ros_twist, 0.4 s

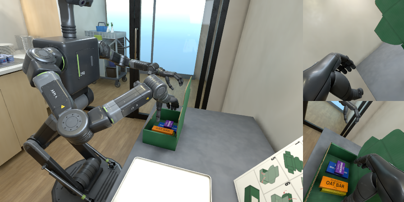R 512 -52 153, 5 13 -99, 33 93 14, 96, tips 15 -12 123, 21 106 124, 4 106 126, -13 107 122, -28 104 102. L 528 359 147, 59 -19 -79, -75 25 -62, 54, tips 15 -12 124, 21 -81 125, 4 -82 125, -12 -82 122, -28 -84 109. Base. Camera 599 -767 557, -19 88 -43, 97 23 5

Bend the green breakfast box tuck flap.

right_twist: {linear: {x: -0.012, y: 0.023, z: 0.000}, angular: {x: 0.01, y: 0.01, z: 0.18}}
right_gripper: {position: 0.096}
right_thumb: {thumb_x: 0.000, thumb_y: 0.000, thumb_z: 0.000}
right_index: {index_x: 0.000, index_y: 0.000, index_z: 0.000}
right_middle: {middle_x: 0.000, middle_y: 0.000, middle_z: 0.000}
right_ring: {ring_x: 0.000, ring_y: 0.000, ring_z: 0.000}
right_little: {little_x: 0.000, little_y: 0.000, little_z: 0.000}
left_twist: {linear: {x: 0.000, y: 0.000, z: 0.000}, angular: {x: 0.00, y: 0.00, z: 0.00}}
left_gripper: {position: 0.054}
left_thumb: {thumb_x: 0.000, thumb_y: 0.000, thumb_z: 0.000}
left_index: {index_x: 0.000, index_y: 0.000, index_z: 0.000}
left_middle: {middle_x: 0.000, middle_y: 0.000, middle_z: 0.000}
left_ring: {ring_x: 0.000, ring_y: 0.000, ring_z: 0.000}
left_little: {little_x: 0.000, little_y: 0.000, little_z: 0.000}
cmd_vel: {linear: {x: 0.024, y: 0.066}, angular: {z: -0.175}}
